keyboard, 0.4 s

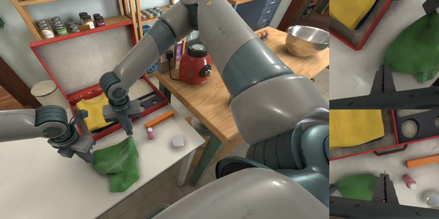R -152 556 346, 0 100 0, 97 0 24, 3. L -301 582 233, 0 100 0, 98 0 -20, 1. Base. Camera 624, 0 76 65, 100 0 0

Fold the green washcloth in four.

R> a1 r9 s3 x1 L> a5 r25 s2
